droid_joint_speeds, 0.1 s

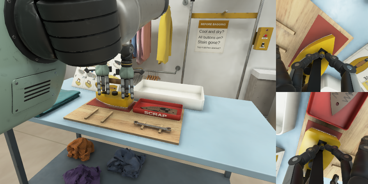R joints 107 10 -126 74 -63 25 -50, 620 -93 97, -1 0 -100, -91 -42 1, 12, tips 0 -16 145, 23 99 133, 0 14 147, -23 102 129. L joints 100 8 -113 68 -72 18 1, 623 53 96, 1 -2 -100, 86 50 0, 12, tips 0 16 145, 23 -102 130, 0 -14 147, -23 -102 130. Torso joints 707. Base. Camera -168 -405 417, 89 28 -35, 31 -95 3

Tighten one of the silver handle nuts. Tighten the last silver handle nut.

[-0.11, 0.08, 0.22, -0.01, -0.18, -0.19, 1.30, 1.00, 0.000, 0.033, -0.015, 0.000, -0.028, 0.026, 0.000, -0.054, -0.021, 0.000, -0.017, 0.017, 0.12, -0.04, -0.26, 0.05, 0.22, 0.22, -1.34, 1.00, 0.000, -0.028, -0.010, 0.000, 0.021, 0.013, 0.000, 0.028, -0.009, 0.000, 0.019, 0.015, 0.002, 0.000, 0.000, 0.00]
